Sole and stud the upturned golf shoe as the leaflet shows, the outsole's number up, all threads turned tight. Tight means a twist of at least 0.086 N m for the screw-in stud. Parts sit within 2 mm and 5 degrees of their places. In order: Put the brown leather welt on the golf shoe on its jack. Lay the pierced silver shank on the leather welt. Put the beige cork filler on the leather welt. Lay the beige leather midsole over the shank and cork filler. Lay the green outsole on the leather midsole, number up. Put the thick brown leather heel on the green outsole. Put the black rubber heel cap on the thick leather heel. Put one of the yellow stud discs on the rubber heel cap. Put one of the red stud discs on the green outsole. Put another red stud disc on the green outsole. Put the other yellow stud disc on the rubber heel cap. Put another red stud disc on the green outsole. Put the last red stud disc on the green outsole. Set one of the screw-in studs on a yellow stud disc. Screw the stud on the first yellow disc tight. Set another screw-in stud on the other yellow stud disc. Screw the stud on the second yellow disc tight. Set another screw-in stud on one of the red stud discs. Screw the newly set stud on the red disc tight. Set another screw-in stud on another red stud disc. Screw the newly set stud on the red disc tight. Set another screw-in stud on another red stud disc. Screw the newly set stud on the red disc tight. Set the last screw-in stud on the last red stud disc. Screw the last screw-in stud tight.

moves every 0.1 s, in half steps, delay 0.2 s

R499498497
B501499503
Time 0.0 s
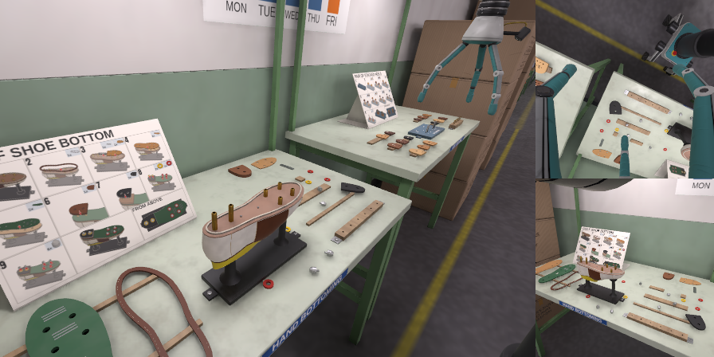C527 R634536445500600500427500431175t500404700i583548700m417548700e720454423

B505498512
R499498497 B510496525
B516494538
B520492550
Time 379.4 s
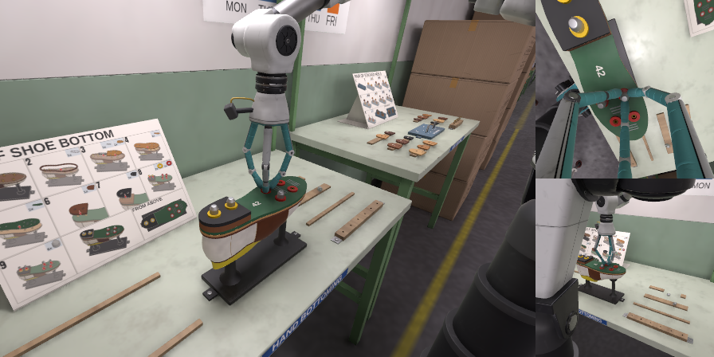C527 R505577387500600500515500599011t500488699i511505699m490506699e560464443

R501498498499638502500e501494498
R501498498500638500500
R501498498500638500500
R501498498500638500500e504508508
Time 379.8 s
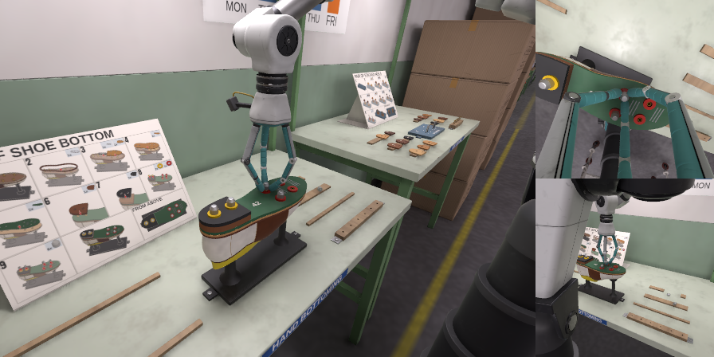C527 R505577387500600500582500557011t500488699i511506699m490506699e560460441

R501496496502638501500
R501498496500638500500
R501498498500638500500i490497496e500500500
R501498498500638500500e504508508
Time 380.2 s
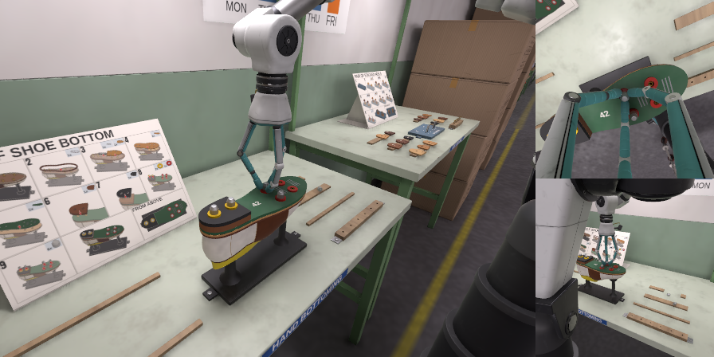C527 R505577387500600500595500470011t500488699i510506699m489506699e560460441

R501498498500638500500
R501496498500638500500
R501496498502636501500e501502503
R501496496502636501500
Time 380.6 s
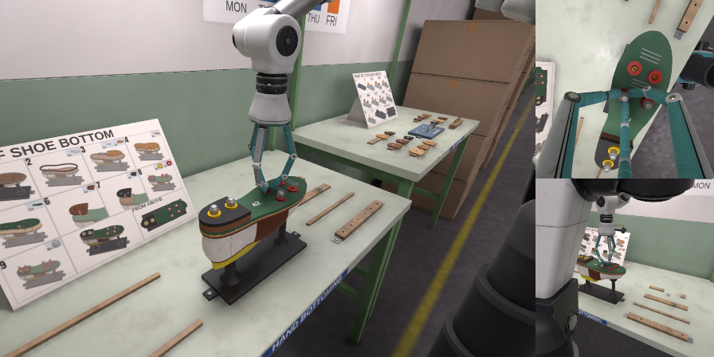C527 R505577387500600500544500410011t500488699i510507699m489507699e560459441

R501498496500638500500
R501496498500632500500t500505499i493496498m506494498
R499496496500594500500t500501499i497499499m502498499
R501498498500550500500t500499500i500501500m499500500
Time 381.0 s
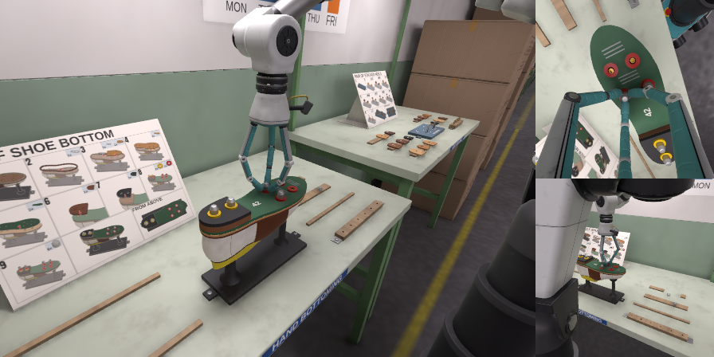C527 R505577387500600500475500403011t500488699i510507699m489507699e559459441

R501498498t500499500i501501500m499501500
Rt500499500i501501500m498501500
Rt500498500i502501500m497501500
Rt500498500m498501500
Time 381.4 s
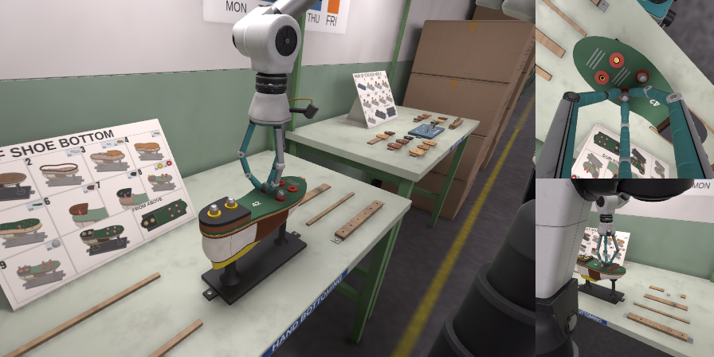C527 R505577387500600500446500416016t500486699i513508700m487508700e559457440

Rt500498500
hold
Rt500499500
R501498496500492500500
R501498496500456500500i501500500
R501498496500412500500
R501498498500380500500
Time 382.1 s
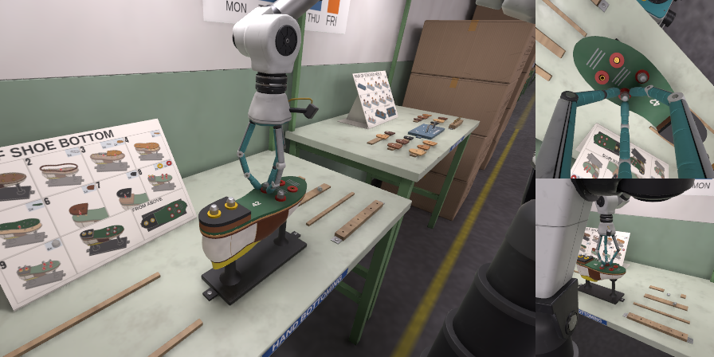C527 R505577387500600500447500415019t500484699i514508700m486508700e559457440

R503498499500366500500
R501498498502362501500
R501498496502362501500e505520512
R501498496502362501500
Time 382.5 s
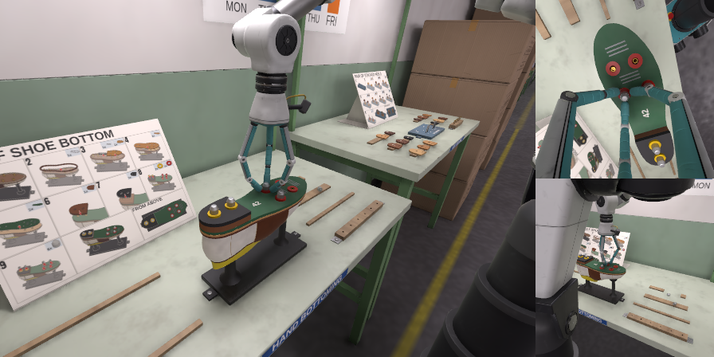C527 R505577387500600500514500401020t500484699i515508700m486508700e560462443

R501498496500362500500
R501498496500362500500
R501498498500362500500e505518510
R501498498500364500500
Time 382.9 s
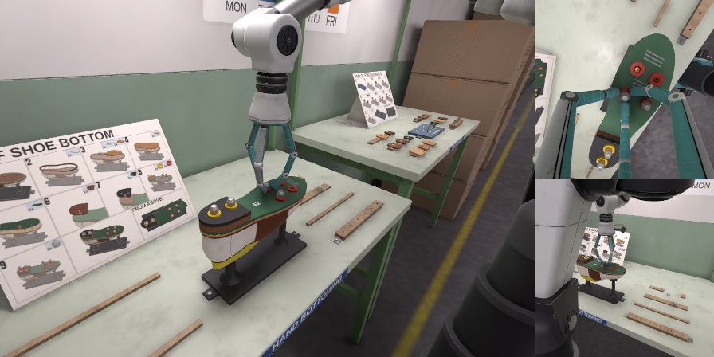C527 R505577387500600500582500442020t500484699i515508700m486508700e561466445

R501498496500362500500
R501498496500362500500
R501498498500362500500
R501498498502364501500e503510505
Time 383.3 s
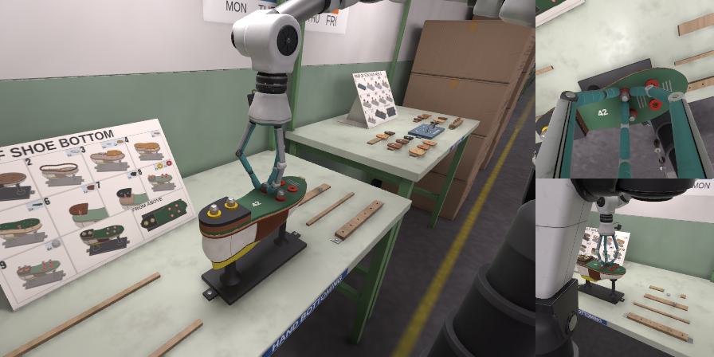C527 R505577387500600500600500509020t500484699i515508700m486508700e561468445

R503498499502362501500
R501498496500362500500
R501498496500362500500
R501498498500364500500
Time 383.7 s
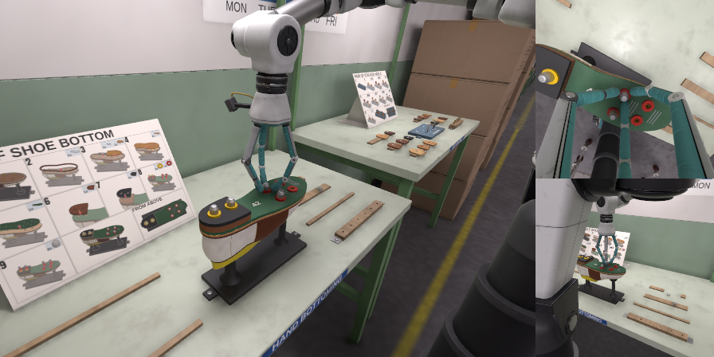C527 R505577387500600500562500578020t500484699i515508700m486508700e561470446

R501498498500362500500e501510503
R501498496500362500500
R501498496500362500500
R501498496500362500500
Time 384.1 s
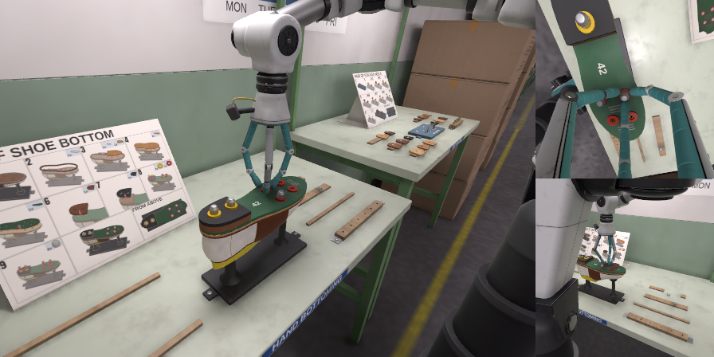C527 R505577387500600500486500599020t500484699i515508700m486508700e562473447

R501498498502362501500
R501498498502362501500e501508503
R501498496502362501500
R501498496501362498500
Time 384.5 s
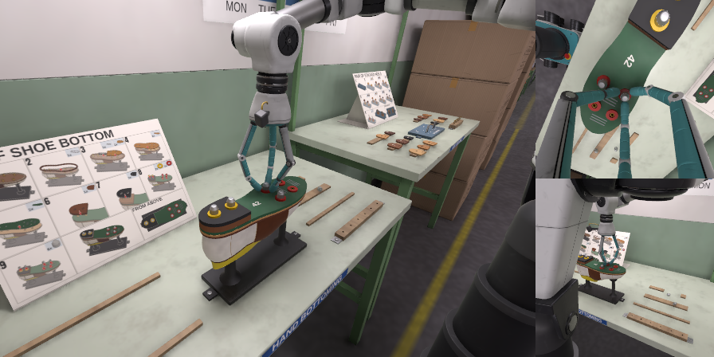C527 R505577387500600500418500558020t500484699i515508700m486508700e562474448

R501500496501370498500t500503500i497498500m503498500
R501498498501408498500t500505500i495497500m504497500
Rt500505500m504497500
Rt500505500i495497500m505497500
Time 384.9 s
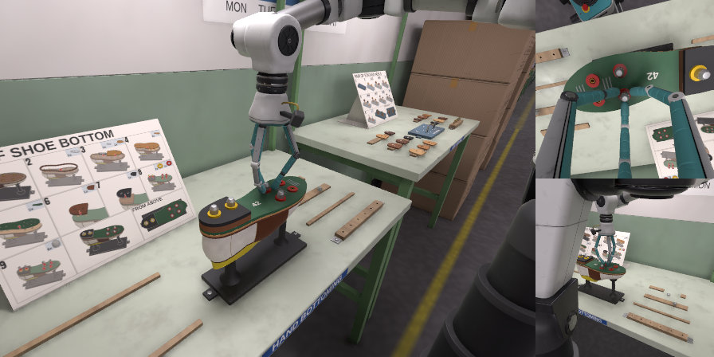C527 R505577387500600500402500481019t500484699i514508700m487508700e562476448

Rt500503499i495497498m505498498
Rt500507497i490494495m510495495
Rt500511495i485491493m515492493
hold
hold
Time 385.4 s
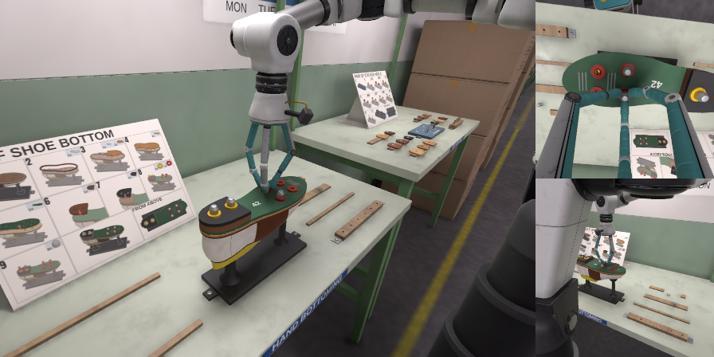C527 R505577387500600500408500461011t500489699i511506700m490506699e562476448

Rt500509497
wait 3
R501496496500544500500e499492497
R501496496500590500500
R501496496500626500500
R501496496499634502500
R501496496501636503500
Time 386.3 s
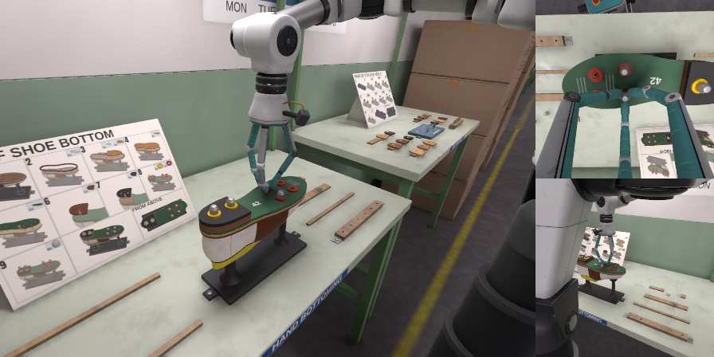C527 R505577387500600500402500481011t500489699i511505700m490507699e562475448

R501496496502638501500e499488497
R499496496500638500500
R499496497500638500500
R501496498499638502500i485493494m513491494
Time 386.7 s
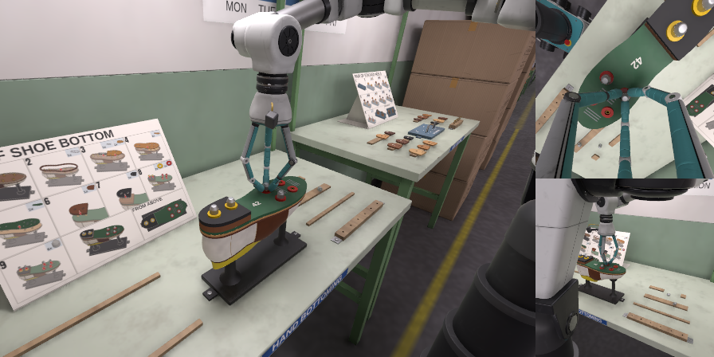C527 R505577387500600501424500565011t500489699i511505700m490507699e562473447

R501496498499638502500e501486498
R501496498500638500500
R501496498500638500500
R501496498500638500500
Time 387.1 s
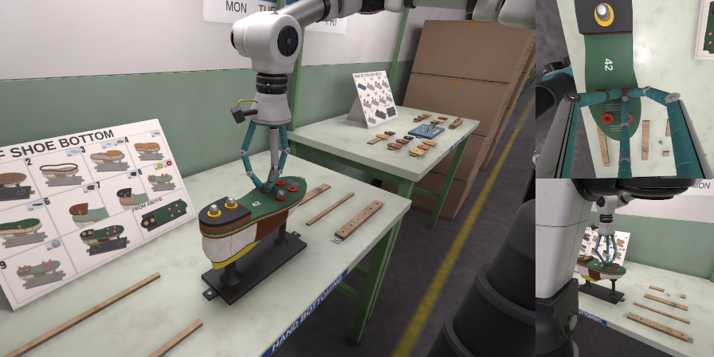C527 R505577387500600500485500599010t500488699i511506699m490506699e562473447

R501496498502638501500
R501496498500638500500e501486498
R501496498500638500500
R501496498500638500500
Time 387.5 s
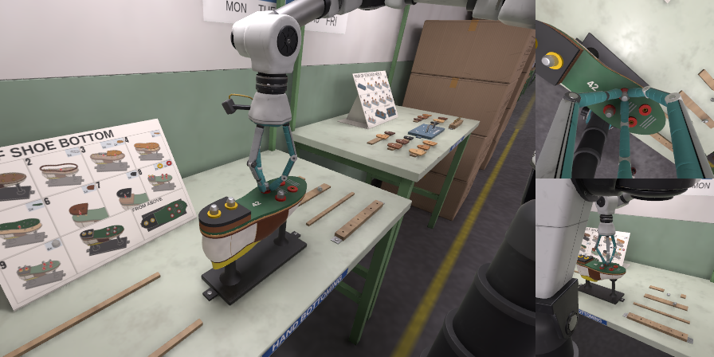C527 R505577387500600500569500572011t500488699i510506699m490506699e561470446

R501496496502638501500
R501494496502638501500
R501494496502638501500e498480493
R501496498500638500500
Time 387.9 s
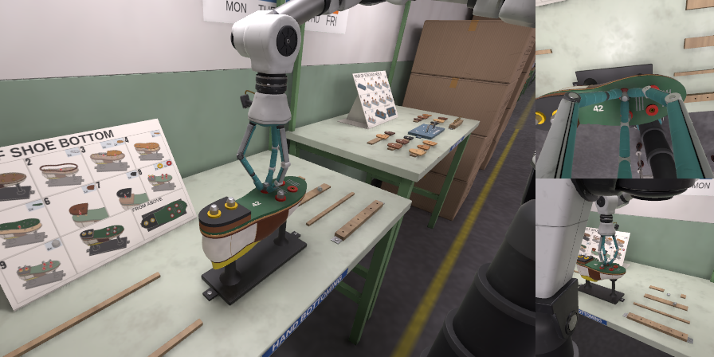C527 R505577387500600500600500510011t500488699i510506699m490506699e561468445

R501496498500638500500
R501496498499638502500e500480494
R501494496499638502500
R501494496500638500500
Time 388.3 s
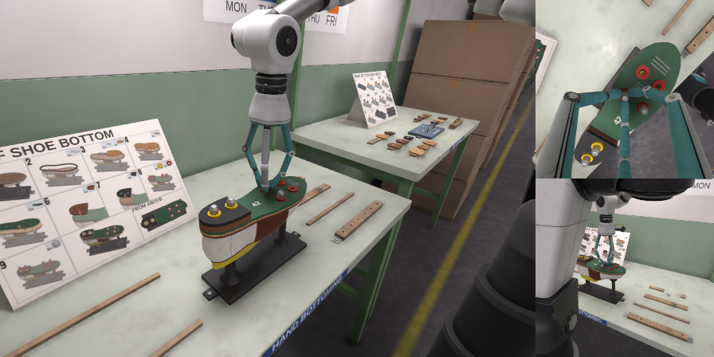C527 R505577387500600500576500434011t500488699i511506699m490506699e560465444

R501494496500638500500
R501496498500638500500
R501494496500630500500t500507498i488495496m510494496e496476486
R501494498500592500500t500502499i496498499m503498499
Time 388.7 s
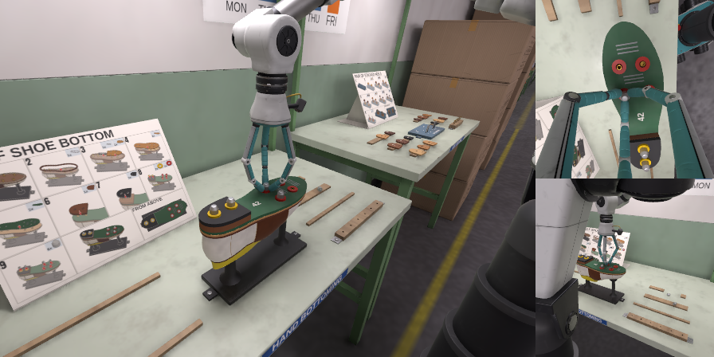C527 R505577387500600500504500400011t500488699i511506699m490506699e560461442

R501494496500550500500t500499500i501500500m499500500
R501496496t500499500i501501500m499501500
Rt500499500i501501500m498501500
Rt500498500i502502500m498501500
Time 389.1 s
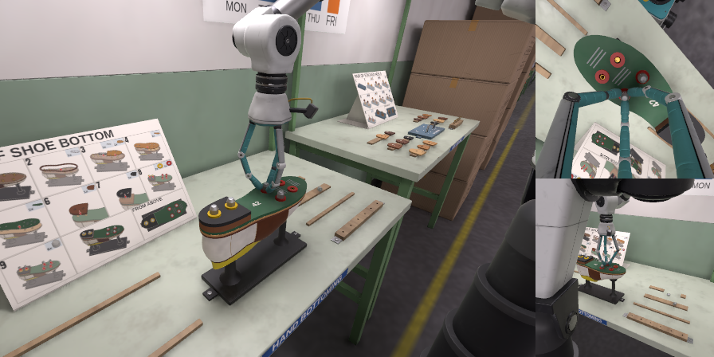C527 R505577387500600500447500415013t500487699i512505700m489506699e559458440

R501498498
hold
Rm499500500
Rt500499500
Rm499501500
R501500496
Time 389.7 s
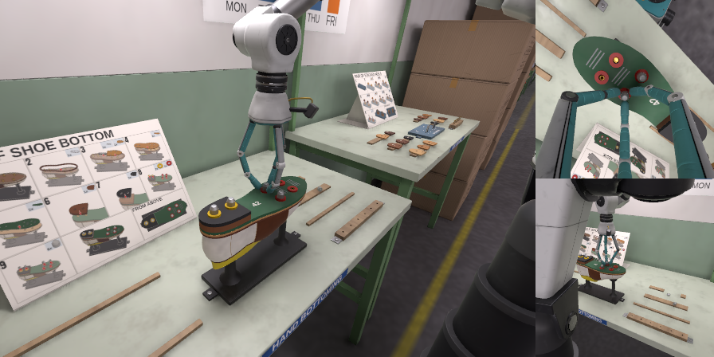C527 R505576387500600500446500416020t500484699i514508700m486508700e559458440

hold
hold
R501498498
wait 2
R501498498500456500500
R501498496502410501500
R503498499502374501500
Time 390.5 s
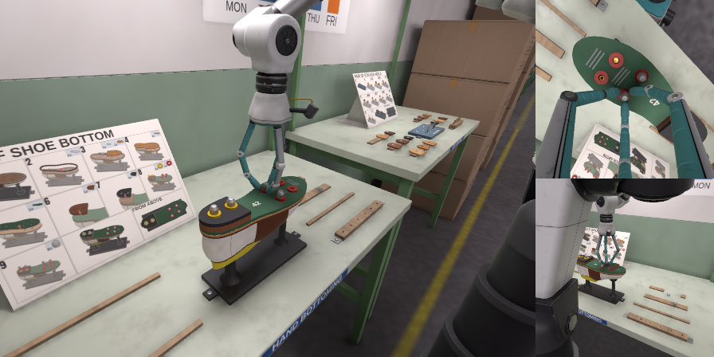C527 R505577387500600500446500416020t500483699i514508700m486509700e559458440

R503498497500364500500
R501498498500362500500
R501498496500362500500e505520512
R501500498502362501500
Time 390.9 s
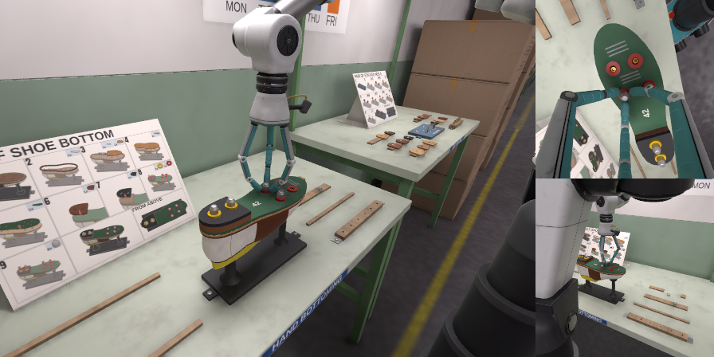C527 R505577387500600500503500400020t500483699i514508700m486509700e560461442

R501498496502364501500
R501498496502364501500
R501498498501362498500
R501498498501362498500
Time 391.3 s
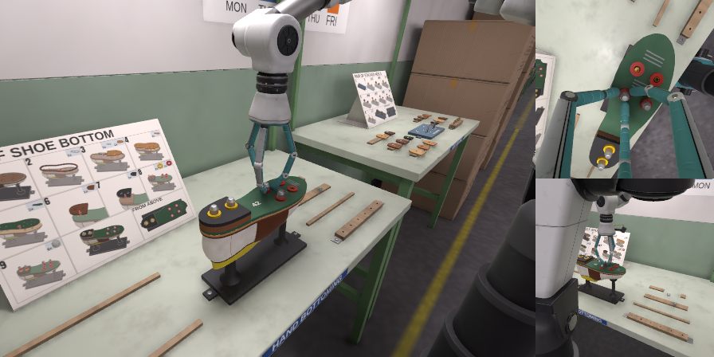C527 R505577387500600500575500434020t500483699i514508700m486509700e561464444

R501498498500362500500e504516508
R501498496500362500500
R501496496500362500500
R501498496500362500500
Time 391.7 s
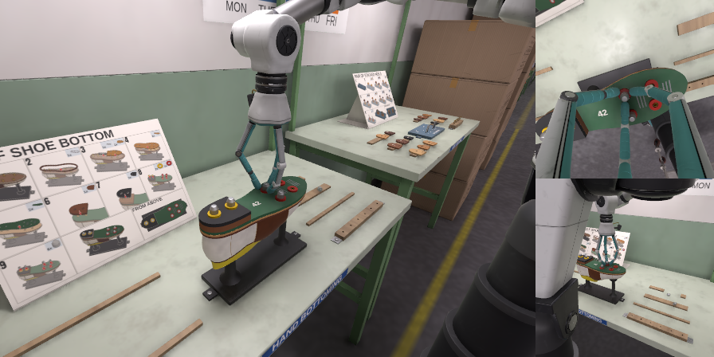C527 R505577387500600500600500508020t500483699i514508700m486509700e561468445

R501498498500362500500
R501500498500362500500e504516508
R501498496500362500500
R501498496500364500500
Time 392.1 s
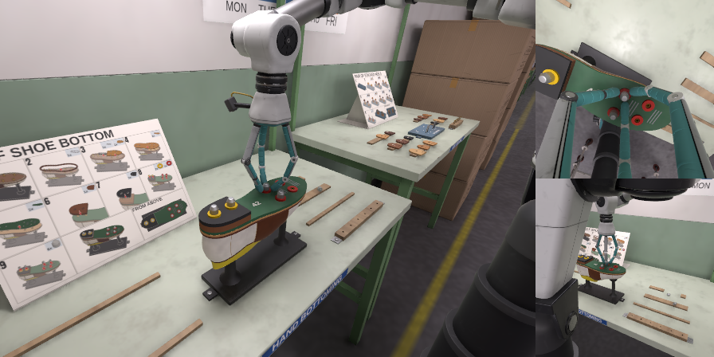C527 R505577387500600500554500584020t500483699i514508700m486509700e562471447

R501498496500364500500
R501498498500362500500e504508506
R501498498500362500500
R501498496500362500500
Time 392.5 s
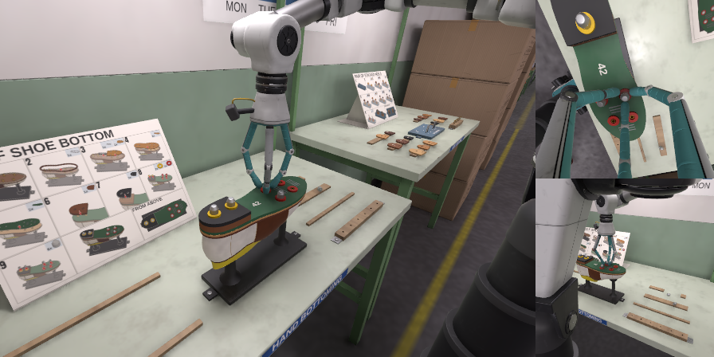C527 R505577387500600500487500599020t500483699i514508700m486509700e562473447

R501498496500362500500
R501498498500362500500
R503498499502362501500e504508506
R501498496502362501500
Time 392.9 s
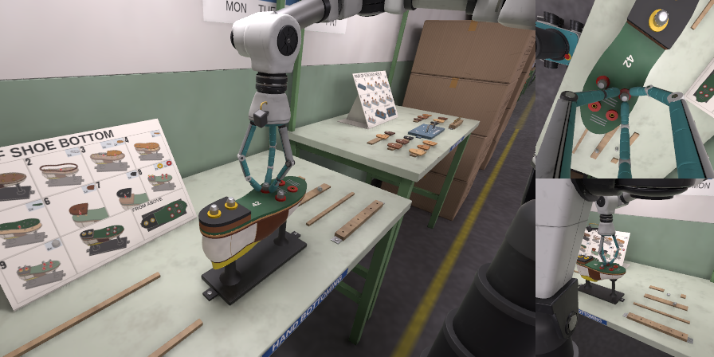C527 R505577387500600500419500558020t500483699i514508700m486509700e562474448

R501498496500370500500t500502500i496498499m503498500
R501498496501408498500t500505500i494497499m504497500
Ri495497500m504497500
R501498498t500505500i500501500m505497500
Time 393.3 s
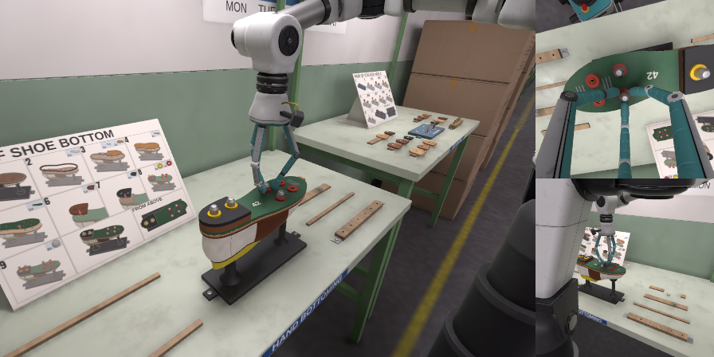C527 R505577387500600500404500474017t500485699i512507700m487508700e563476448

Rt500502499i496498498m504498498
Rt500506498i491494496m509495496
Rt500507497i488493495m510494495
Ri489493496m510495496
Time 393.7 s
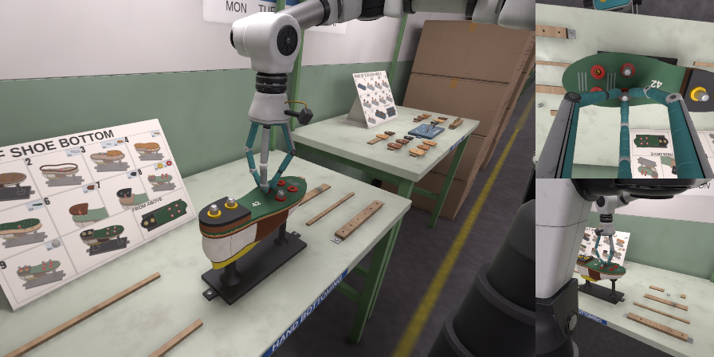C527 R505577387500600500408500462013t500487700i511507700m489506700e562476448

hold
R501498498500506500500
R501498498499544502500e502492501
R501498498499588502500
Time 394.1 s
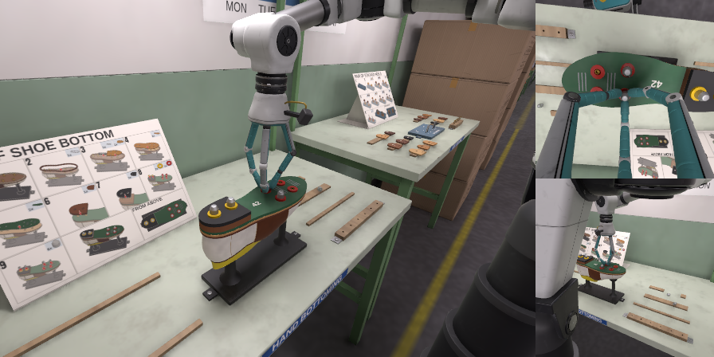C527 R505577387500600500407500462011t500488699i511506699m490506699e562476448

R501496496500622500500
R501496496500634500500i488495496m508494497
R501498496500636500500t500508497i487495495m509492496
R501498496502638501500t500509497i485495495m510491496e499488497
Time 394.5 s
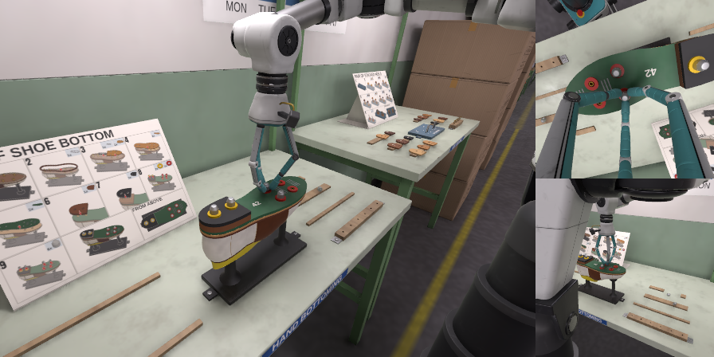C527 R505577387500600500401500511011t500488699i512505699m491507699e563475448

R501498496500638500500t500510496i484494494m512491495
R501496496500638500500t500508497i486495495m509491496
R501496498500638500500t500506498i488496496m507492497
R501496498500638500500t500507498i487495496m509492496
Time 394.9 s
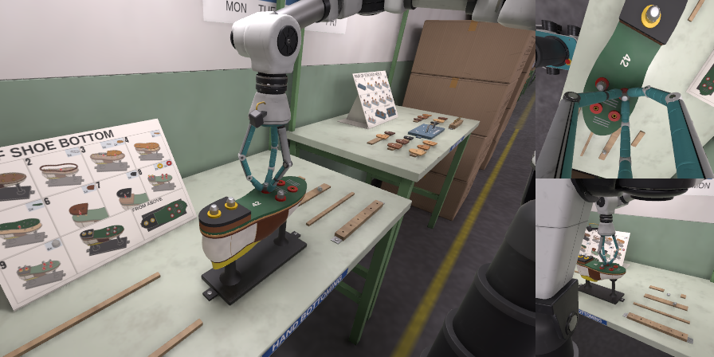C527 R505577387500600500448500585011t500488699i511505699m490507699e562473447

R501496498502638501500t500509497i486495495m511491495e499490497
R501498496501638503500t500510496i485494494m512491494
R501496496501638503500e501484498
R501496498499638502500t500510497m512491495
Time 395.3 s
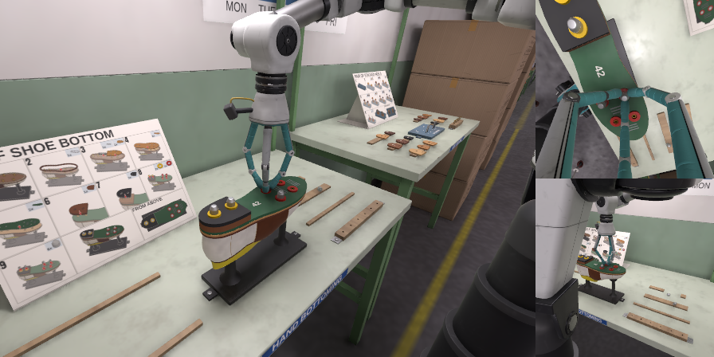C527 R505577387500600500516500599011t500488699i511505699m490506699e562473447

R501496498500638500500i485494494e501486498
R501496498500638500500
R501496496500638500500
R501496496500638500500e499484496
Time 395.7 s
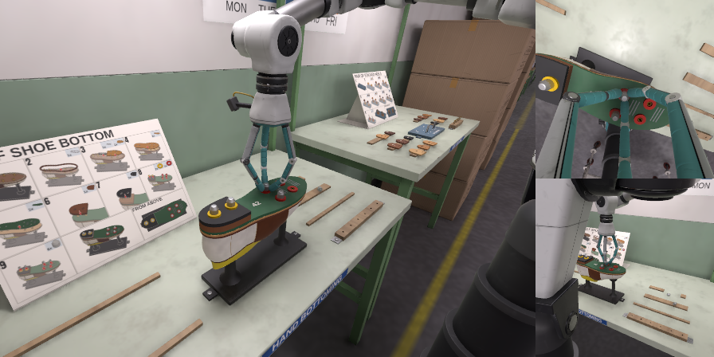C527 R505577387500600500583500556011t500488699i510506699m489506699e562470446

R501496496500638500500
R501496496500638500500
R501496498500638500500
R501496498500638500500e498480493
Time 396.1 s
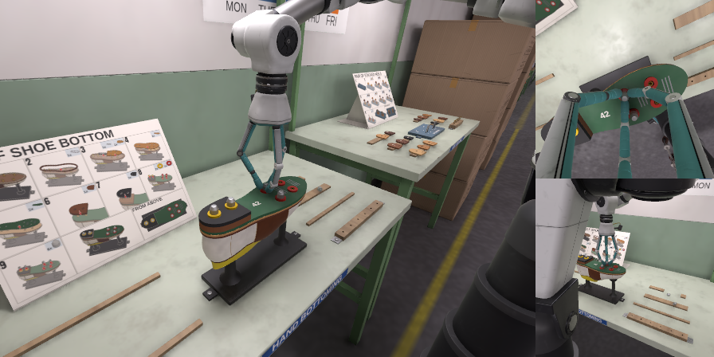C527 R505577387500600500598500479011t500488699i510506699m490506699e561467445

R501496498502638501500
R501496498502638501500
R501496496502636501500
R501496498499638502500
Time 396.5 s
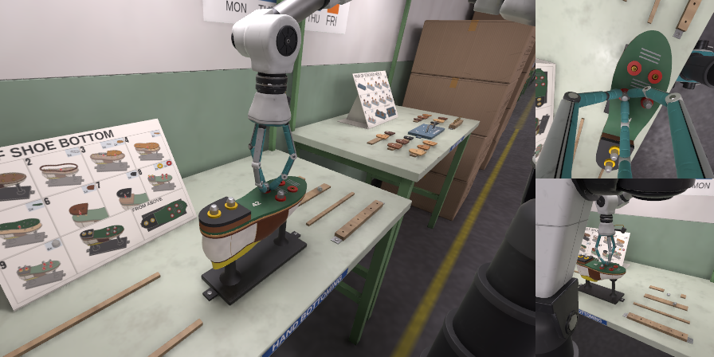C527 R505577387500600500543500410011t500488699i510506699m489506699e560463443

R501496498499638502500
R501496498500630500500t500507498i488495496m510493496e497478489
R501496498500594500500t500502500i496499499m503497499
Rt500499500i500501500m499500500
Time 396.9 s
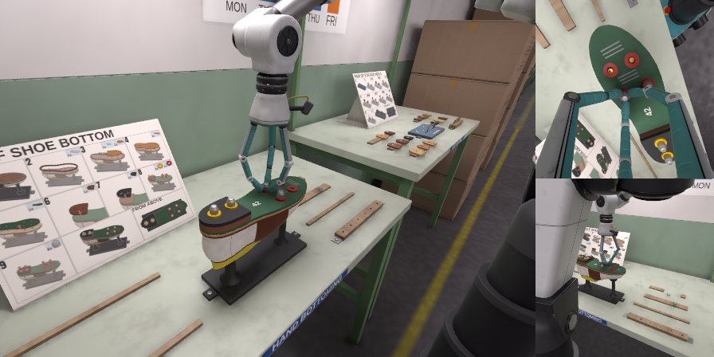C527 R505577387500600500474500404011t500488699i511506699m490507699e560461442

Rt500499500i501501500m498500500
Rt500498500m497501500
Rt500498500i501501500
hold
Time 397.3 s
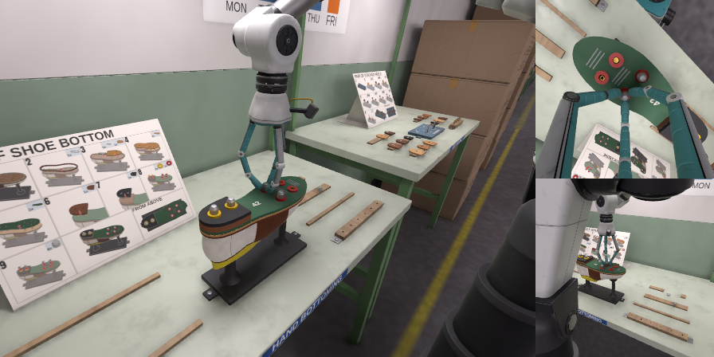C527 R505577387500600500445500416015t500487699i512507700m488507700e559458440

hold
R501498496500456500500i501501500m499501500
R501498496500410500500t500499500
R501500496500376500500m499500500
R501498498500366500500
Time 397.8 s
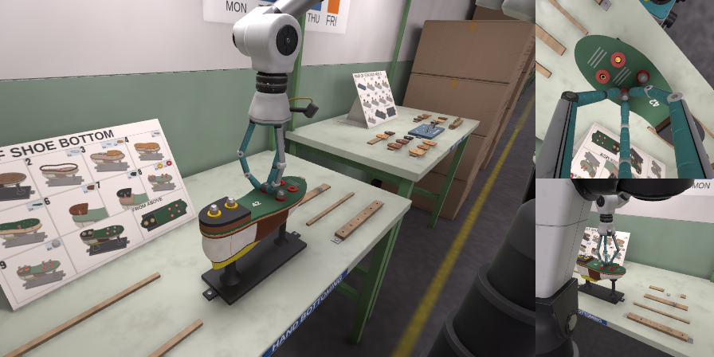C527 R505577387500600500464500407019t500485699i514508700m486509700e560459441

R501498498502364501500
R501498496502362501500e503520509
R501498496502362501500
R501498496501362498500
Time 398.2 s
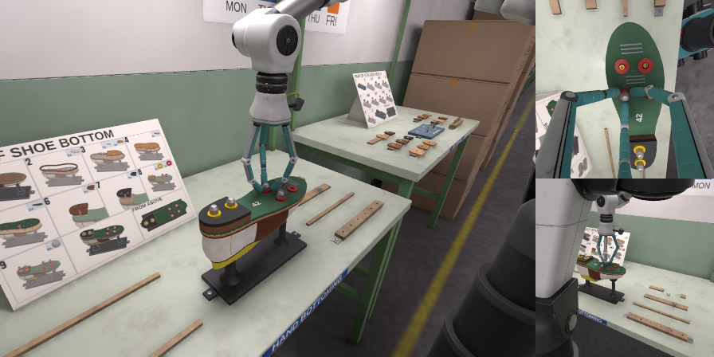C527 R505577387500600500541500409020t500484699i514508700m486508700e560464444

R501498498501362498500
R501498498500362500500
R503498499500362500500e505518510
R503498497500362500500
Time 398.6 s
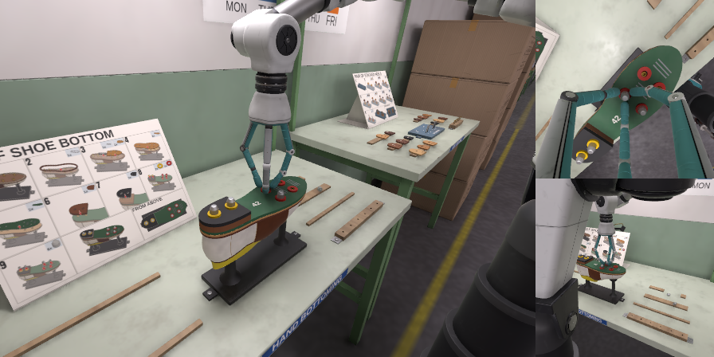C527 R505577387500600500591500458020t500484699i514508700m486508700e561466444

R501498496500362500500
R499498496500362500500e503512505
R501498498500362500500
R501498498500362500500
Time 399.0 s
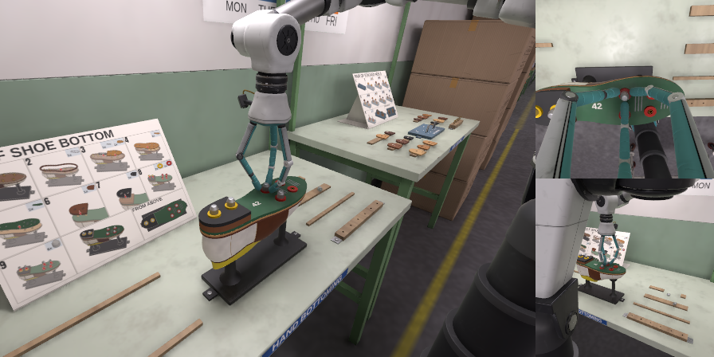C527 R505577387500600500589500546020t500484699i514508700m486508700e561470446

R501498496500362500500
R501498496500364500500
R501498498500364500500e506510508
R501498498500362500500
